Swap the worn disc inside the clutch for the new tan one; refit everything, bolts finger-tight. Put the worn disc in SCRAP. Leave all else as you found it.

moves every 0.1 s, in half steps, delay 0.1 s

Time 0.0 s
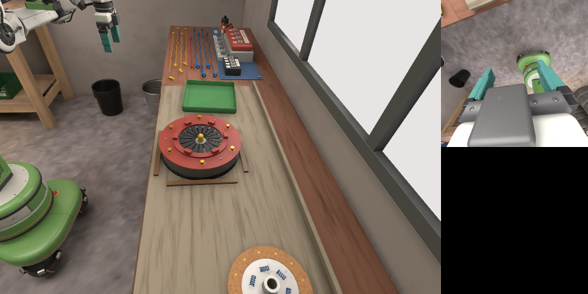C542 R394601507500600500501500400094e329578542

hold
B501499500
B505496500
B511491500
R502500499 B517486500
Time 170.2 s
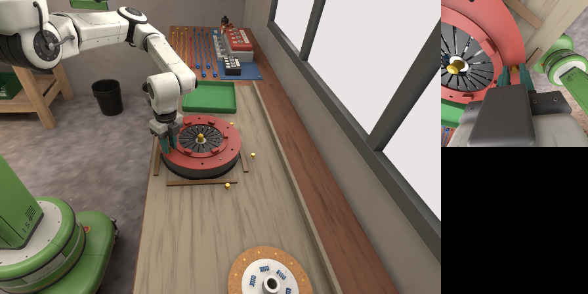C542 R464646406500600500414500448023e426570477

R500498500502612499500e503496500
R499500498500612500500e500502500
R500500500500612500500e502498499
R500500500500612500500e497506500
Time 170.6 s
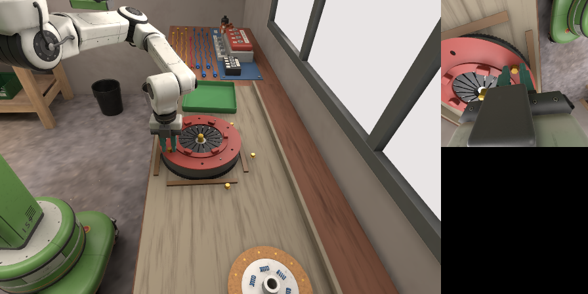C542 R464646406500600500403500526023e426570477

R500500500500612500500e501496502
R500500500500612500500e500500500
R500498500500612500500e501494502
R500500500500612500500e499506498
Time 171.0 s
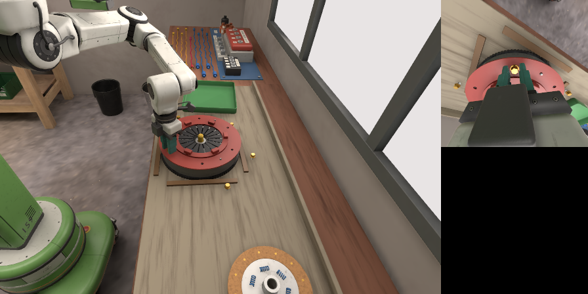C542 R464646406500600500452500588023e427569477

R500500500500612500500e496508501
R500500500500604500500e496508501
R500498500500566500500
R500498500500526500500
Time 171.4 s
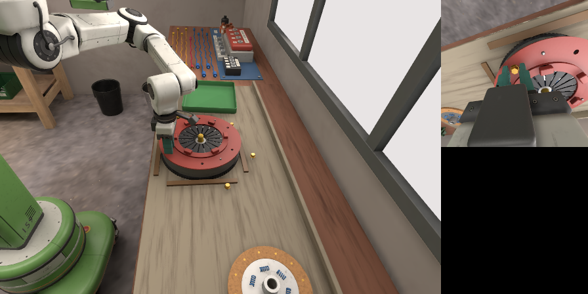C542 R464646406500600500515500599023e426570477

hold
hold
R499500498500500500485
hold
hold
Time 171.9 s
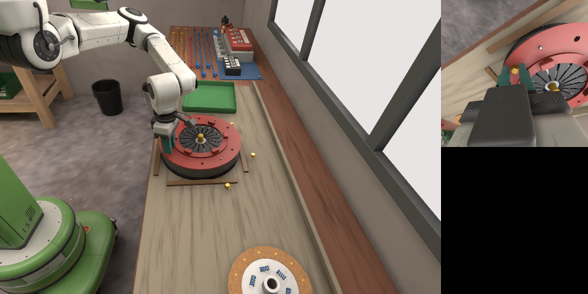C542 R464646406500600500520500598023e426570477

hold
hold
hold
R500500500500492500500
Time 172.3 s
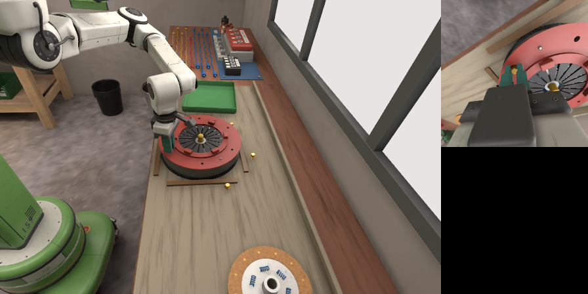C542 R464646406500600500520500598013e426570477

R500500500500454500500
R500500500499414498500
R500500500499394498500
R500500500500390500500
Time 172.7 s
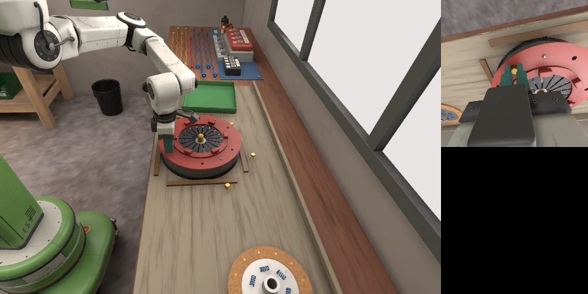C542 R464646406500600500461500592013e423576477

R500500500500388500500
R500500500500388500500
R500500500500388500500
R500500500500388500500
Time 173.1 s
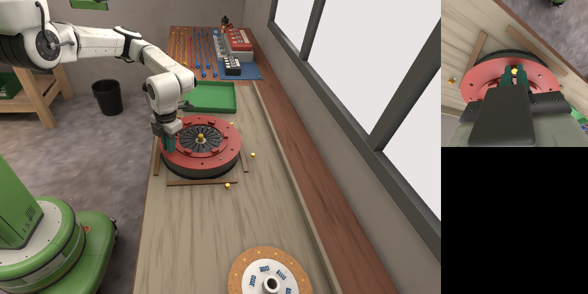C542 R464646406500600500406500535013e419587475

R500500500500388500500
R500500500500388500500e484536487
R498500501500388500500e495508497
R498500501500388500500e496504498
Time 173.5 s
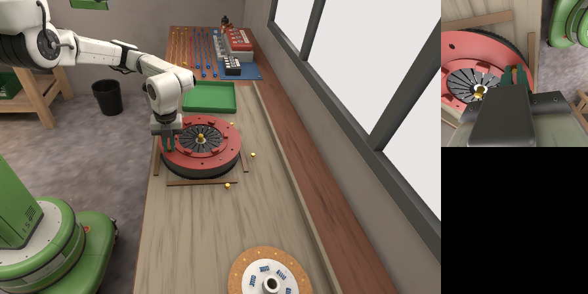C542 R464646406500600500406500466013e416594473

R498500501500388500500e498500501
R497500500500388500500e497504500
R497500500500388500500e499502498
R497500500500388500500e501494502
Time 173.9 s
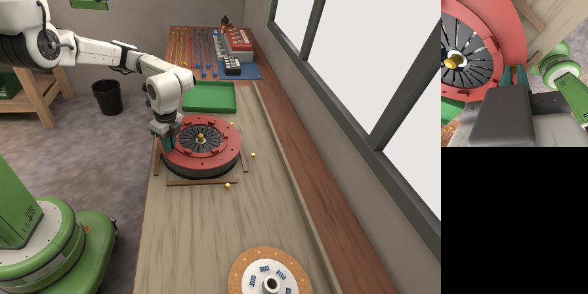C542 R464646406500600500469500405013e415595472

R497500500500388500500e500500500
R497500500500388500500e500502500
R497500500500388500500e503494503
R497500500498390501500e498498501
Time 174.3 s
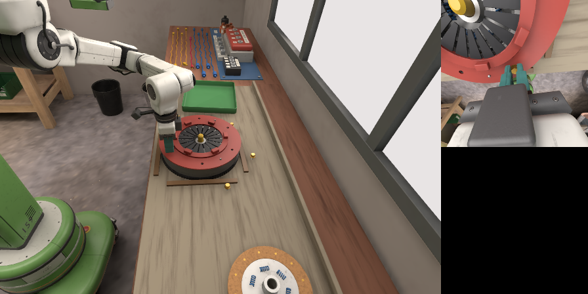C542 R464646406500600500548500412013e416595473

R497500500498390501500e497502500
R497500500500388500500e499502498
R499500498500388500500e500500500
R499500498500388500500e501498502
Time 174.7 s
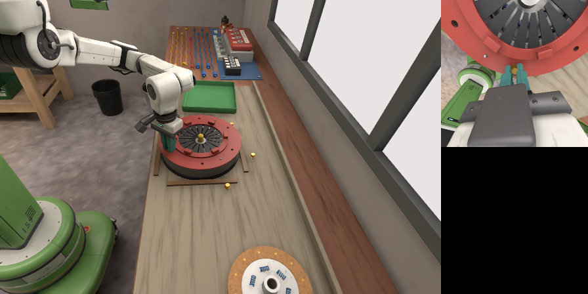C542 R464646406500600500593500464013e415595472

R499500498500388500500e492520494
R499500498500396500510
R499500498499432498500
hold
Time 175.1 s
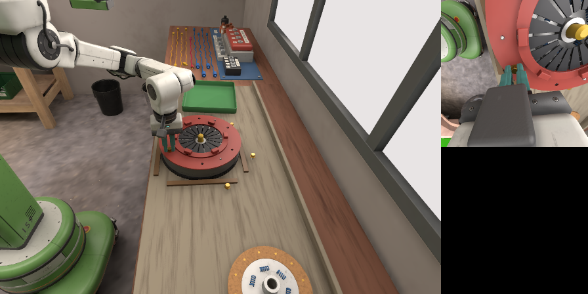C542 R464646406500600500595500531013e413601470

hold
hold
R500500500500500500500
R500498500500506500500e505490506
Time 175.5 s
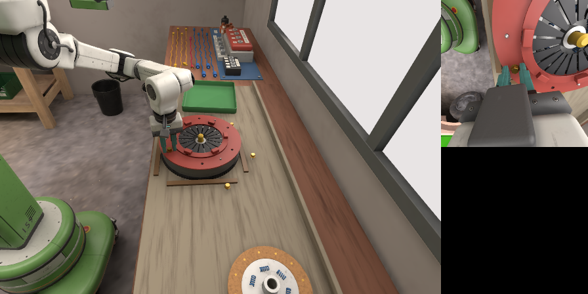C542 R464646406501600500595500532023e413601470

R500498500500542500500e512470514
R500500500500582500500
R500500500500602500500
R500500500500606500500e524444519
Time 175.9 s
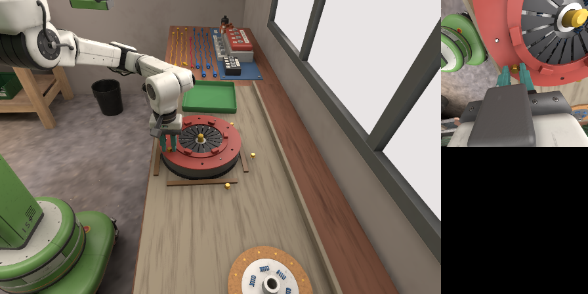C542 R464646406500600500599500485023e416594473

R500498500500606500500
R500500500500604500500
R500500500500604500500e522448510
R500500500501606502500
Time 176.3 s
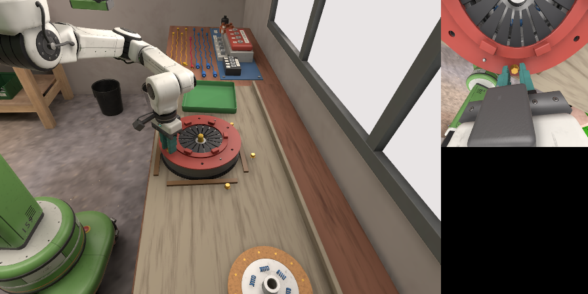C542 R464646406500600500554500416023e420583476

R500498500500606500500
R500500500500606500500e521450506
R497500500500606500500
R500500500500606500500
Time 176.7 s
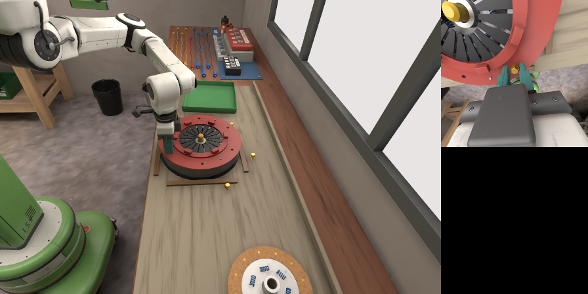C542 R464646406500600500490500401023e425572477

R500500500500604500500e506488500
R500498500500604500500e500500500
R499498498500606500500e497506500
R500498500500606500500
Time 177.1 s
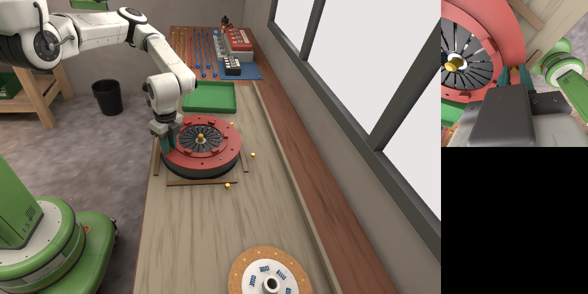C542 R464646406500600500424500435023e426570477

R500500500500606500500e500500500
R500500500502606499500e500502500
R500500500500606500500e494514500
R500500500500606500500
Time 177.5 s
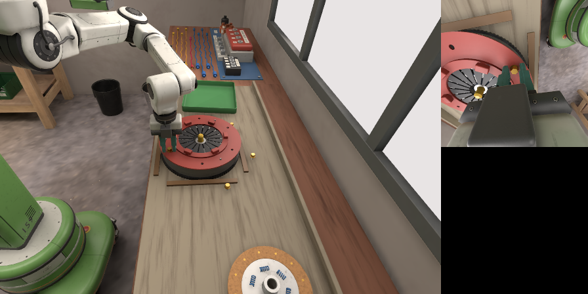C542 R464646406500600500401500515023e426570477

R500500500500604500500e497506500
R500500500502598499500
R499500498500564500500
Re501494502
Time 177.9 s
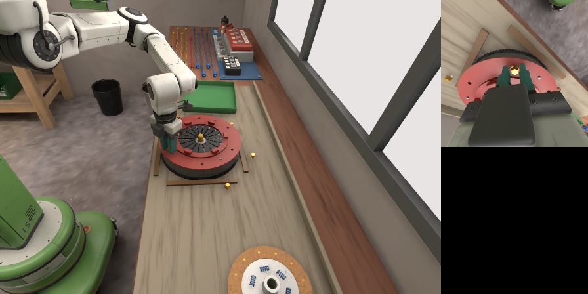C542 R464646406500600500425500566023e427569477

hold
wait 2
R500500500500500500485
hold
hold
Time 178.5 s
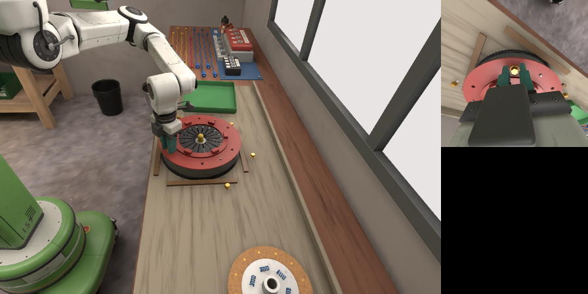C542 R464646406500600500425500566022e427569477

hold
hold
hold
R500498500500476500500
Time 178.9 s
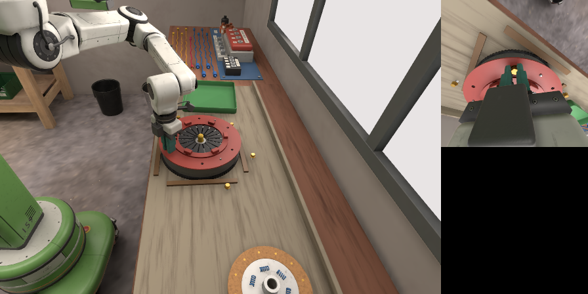C542 R464646406500600500425500566013e427569477

R500498500500436500500
R500498500500404500500
R500498500500392500500
R498498501500390500500
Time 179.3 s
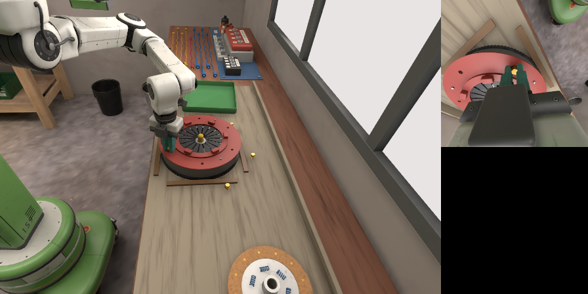C542 R464646406500600500400500503013e423577477

R498498501500392500500
R498498501500392500500
R498498501500392500500
R498498501500390500500
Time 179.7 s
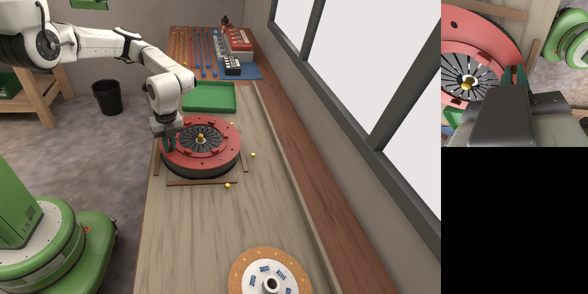C542 R464646406500600500421500439013e418588475

R497498500500390500500
R497498500500390500500e487528490
R497498500500392500500e493514495
R497498500500392500500e498502501
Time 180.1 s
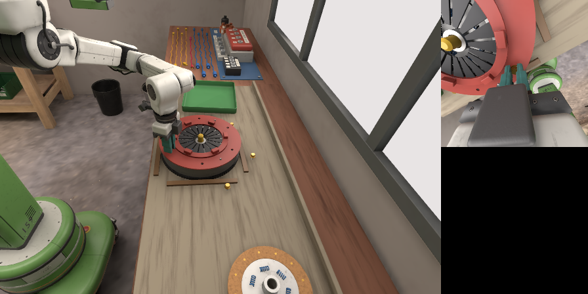C542 R464646406500600500488500401013e415595472

R497498500498392501500e501492504
R497498500498392501500e500496503
R497498500500392500500e501498502
R497496500500390500500e500500500
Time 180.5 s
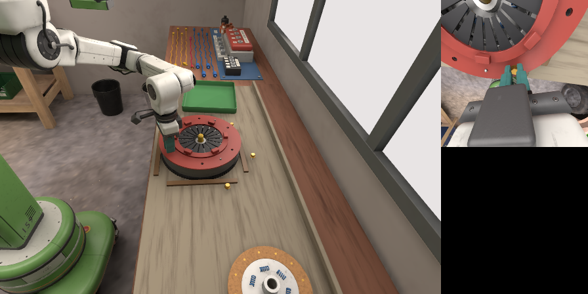C542 R464646406500600500561500421013e415595472

R497496500500390500500e500498500
R499496498500392500500e503492503
R499494498500392500500e497508497
R499494498500414500500
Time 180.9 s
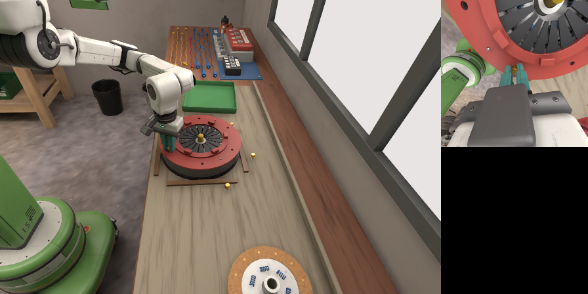C542 R464645406500600500600500496013e415595472

R499498498500456500500
hold
hold
R500490500e506484508
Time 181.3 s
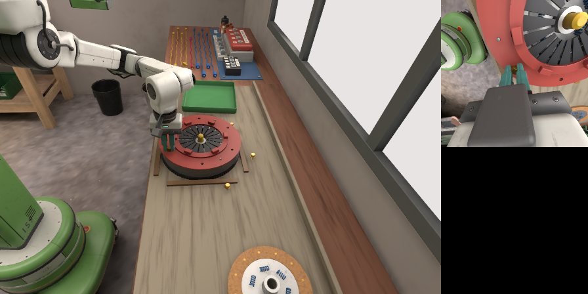C542 R464645406500600500600500507013e414598471

R500478500e513470515
R500466500e520458517
R502462499e520462514
R512468490500506500500e531474503
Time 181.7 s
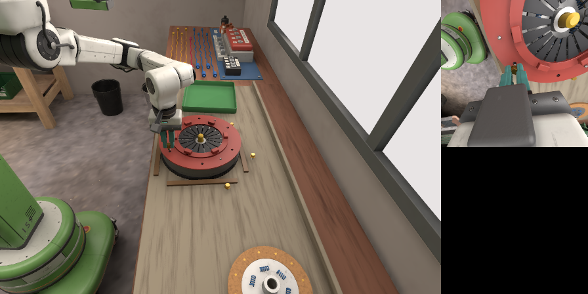C542 R464639406500600500600500507013e418591474

R529476478500516500500e546486493
R551488465500526500500e571486479
R571496451500532500500
R582500442500534500500
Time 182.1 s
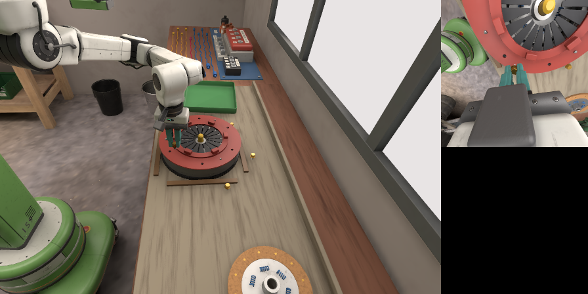C542 R476636397500600500599500487013e432588469

R585498436499536498500
R586498438499536498500e591482444
R586500438499536498500e584480442
R583504440499536498500e576480441
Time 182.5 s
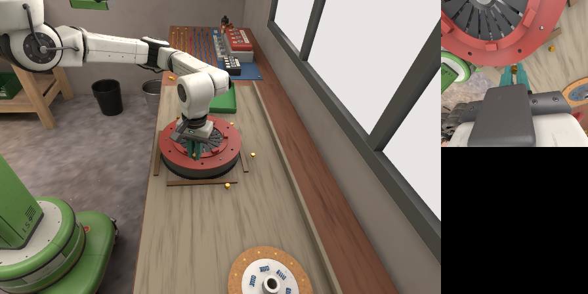C542 R494636384499600500593500462013e452585458

R577512446499536498500
R553532463500536497500
R527554480502534499500
R508568494500528500500
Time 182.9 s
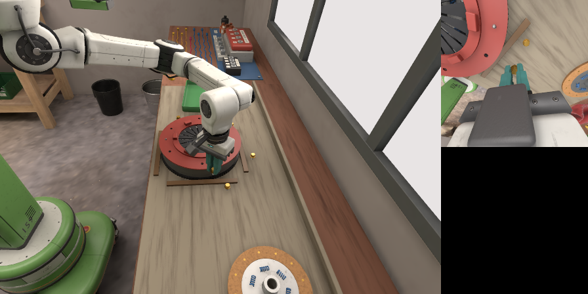C542 R503643377500600500582500442013e461585448

R503570500500522500500
R501564502499512498500
R500556500
R497540500
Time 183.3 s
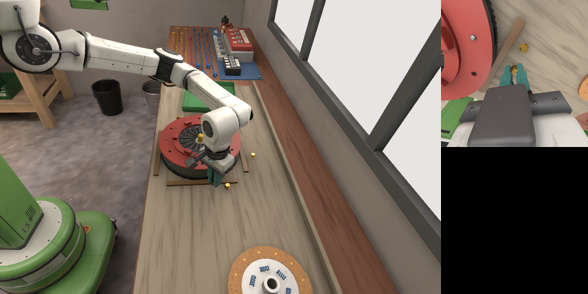C542 R503658377500600500575500434013e459592447

R498522501
R498508501
hold
hold
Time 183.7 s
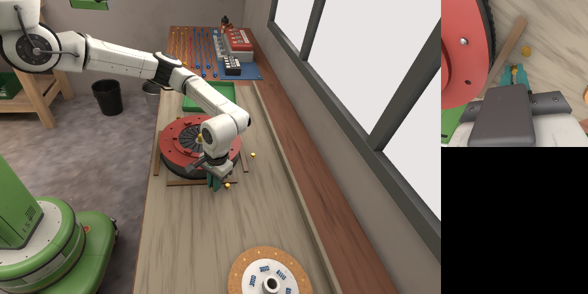C542 R503659377500600500576500434013e458593446

R500500500500500500511
hold
hold
hold
R500496500
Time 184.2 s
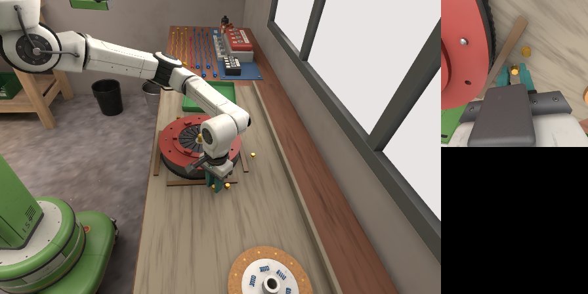C542 R503660377500600500576500434024e458593446

R500486500500502500500
R500474500500506500500
R500454500500508500500
R500438500500512500500
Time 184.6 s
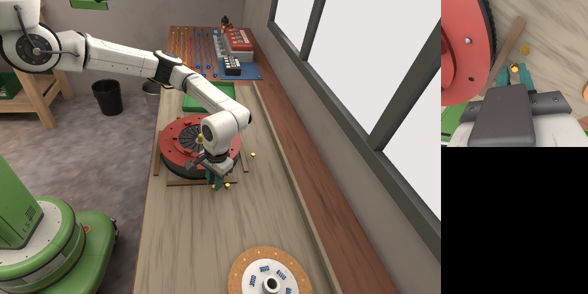C542 R503654377500600500573500432024e459591447

R498432504500512500500
R498432510500512500500
R499438527501512502500
R500446547500512500500
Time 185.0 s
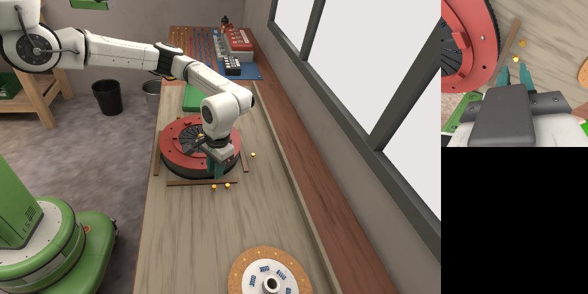C542 R503639381500600500566500425024e460584450

R499464574500512500500e464468551
R498482593500512500500
R497494596500510500500
R497500583500508500500
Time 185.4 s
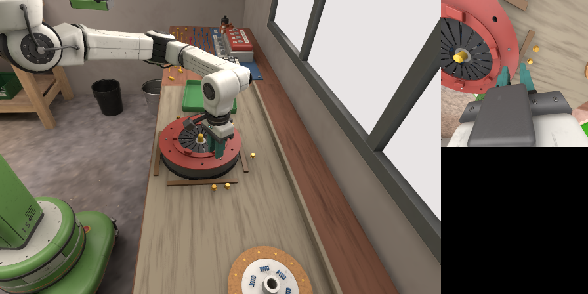C542 R503636397500600500560499420024e450580461

R498508557
R500514531
R499510511
hold
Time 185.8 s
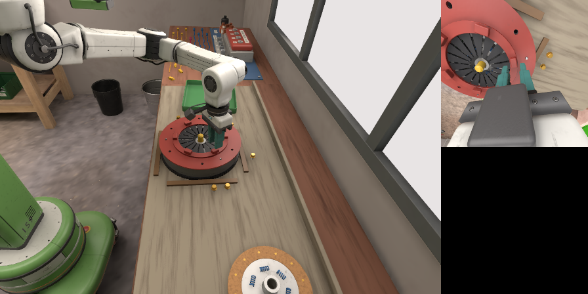C542 R503637406500600500559499419024e445580465

R500500500
hold
R500500500
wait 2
R500508500
R500516500e502500499
R500526500
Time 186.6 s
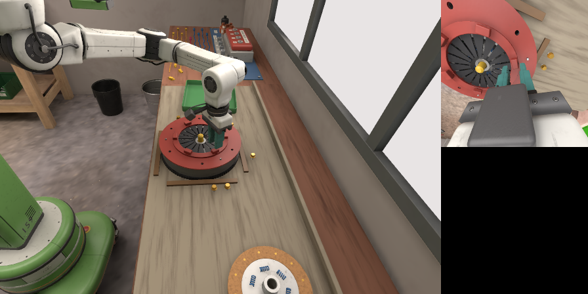C542 R503639406500600500559500419024e445581465

R500528500
R500526500
R500520500
R500514500
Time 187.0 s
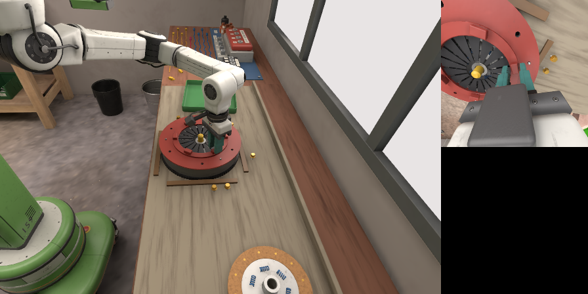C542 R503644406500600500559500419024e444583464

R500510500
hold
hold
hold
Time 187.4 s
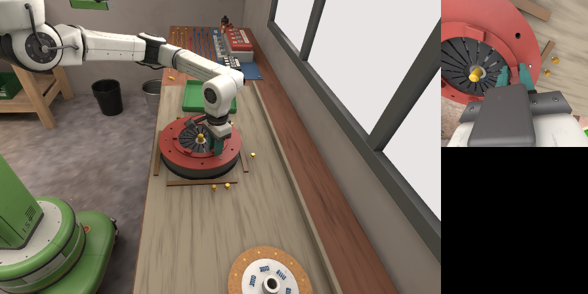C542 R503646406500600500559500419024e444584464

hold
hold
R500500500500500500476
hold
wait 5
